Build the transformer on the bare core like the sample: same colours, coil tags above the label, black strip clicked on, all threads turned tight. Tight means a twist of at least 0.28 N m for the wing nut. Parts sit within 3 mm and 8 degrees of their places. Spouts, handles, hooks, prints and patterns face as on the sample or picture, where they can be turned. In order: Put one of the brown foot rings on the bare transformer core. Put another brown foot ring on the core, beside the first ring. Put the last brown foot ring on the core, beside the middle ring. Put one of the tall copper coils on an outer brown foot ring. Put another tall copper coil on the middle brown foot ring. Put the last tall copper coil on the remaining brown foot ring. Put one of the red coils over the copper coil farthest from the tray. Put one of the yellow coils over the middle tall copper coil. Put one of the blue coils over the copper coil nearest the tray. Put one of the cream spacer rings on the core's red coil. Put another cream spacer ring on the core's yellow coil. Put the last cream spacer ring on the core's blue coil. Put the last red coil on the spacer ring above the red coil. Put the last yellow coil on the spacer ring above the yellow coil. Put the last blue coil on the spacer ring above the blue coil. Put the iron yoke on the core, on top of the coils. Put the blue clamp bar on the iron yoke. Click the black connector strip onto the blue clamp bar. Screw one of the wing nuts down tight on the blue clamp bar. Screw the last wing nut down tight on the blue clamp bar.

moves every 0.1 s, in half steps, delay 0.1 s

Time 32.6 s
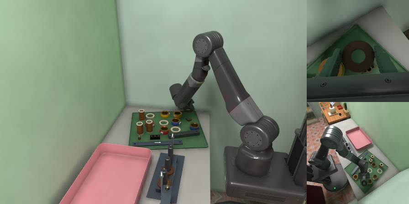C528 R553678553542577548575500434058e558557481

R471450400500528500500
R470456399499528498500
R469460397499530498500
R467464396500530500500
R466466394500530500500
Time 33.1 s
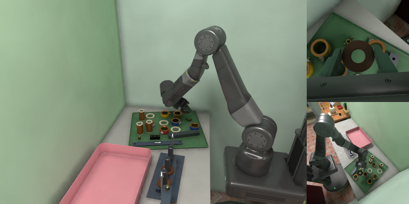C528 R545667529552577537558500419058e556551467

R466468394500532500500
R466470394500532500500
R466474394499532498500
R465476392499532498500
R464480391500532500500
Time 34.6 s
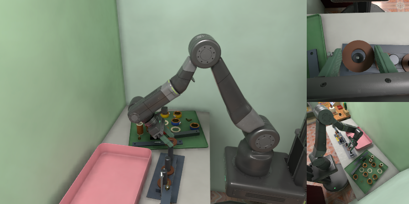C528 R519667452564576491486500401058e541555437

R501510502
hold
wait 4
R502500503
hold
hold
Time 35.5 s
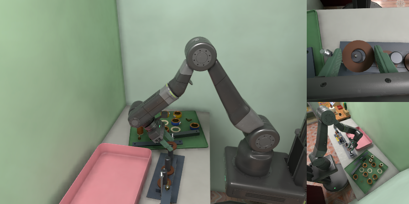C528 R519669452564576491486500401058e540556438

hold
R504500502499502498500
R503502505
R503506505
R503508500
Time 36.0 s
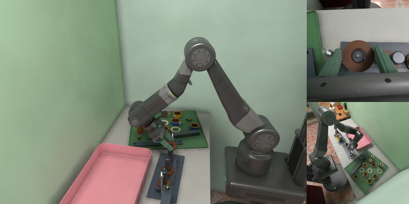C528 R519670453564576490485500401058e540556439

R502510499
R502512499
R503522500
R503534500
R501544502
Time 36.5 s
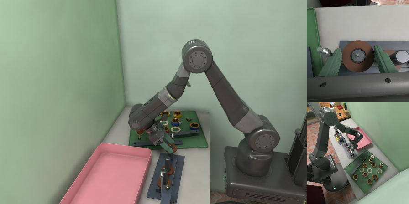C528 R519675453564576490485500401058e536559439

R500552500
R502552499
R502548499
R503538500
R501526502
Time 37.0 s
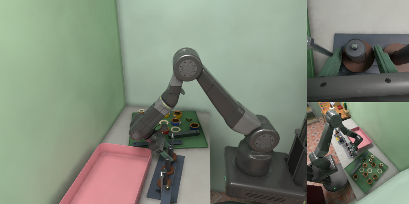C528 R519688453565576490485500401058e529567439

R502514499
R502504499
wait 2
R501500502500500500510
R501500502500500500506
hold
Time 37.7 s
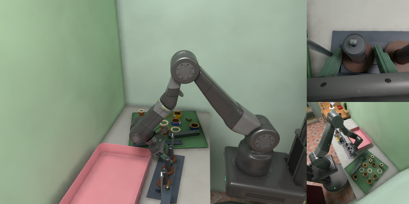C528 R519690453565576490485500401058e528568439

hold
hold
hold
R502498499
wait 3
R503470500
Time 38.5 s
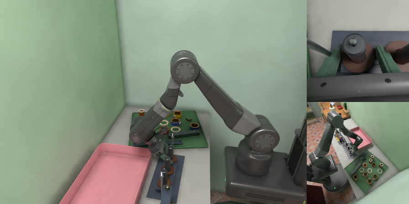C528 R519690453565576490485500401064e528568439

R503438500
R503410500
R501396502
R499388506500500503500
R496394518501500504500
